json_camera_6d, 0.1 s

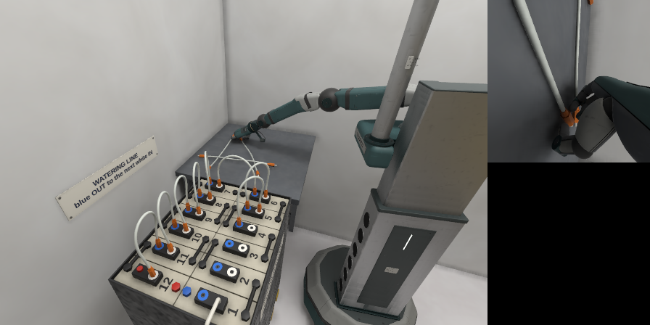R -20 -142 1399, -8 25 96, -99 8 -10, 14, tips 18 26 107, 17 67 108, 7 44 74. Base. Camera 1479, -1 -84 -54
{"arm": {"position": [-0.020, -0.142, 1.399], "rotation": [0.098, 0.965, -0.243, -0.992, 0.076, -0.101], "gripper": 0.014, "thumb": [0.018, 0.026, 0.107], "index": [0.017, 0.067, 0.108], "middle": [0.007, 0.044, 0.074]}, "base": [0.000, 0.000, 0.000]}

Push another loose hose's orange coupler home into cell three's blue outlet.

{"arm": {"position": [-0.020, -0.141, 1.399], "rotation": [0.097, 0.966, -0.241, -0.992, 0.075, -0.098], "gripper": 0.014, "thumb": [0.018, 0.026, 0.107], "index": [0.017, 0.067, 0.108], "middle": [0.007, 0.044, 0.074]}, "base": [0.000, 0.000, 0.000]}
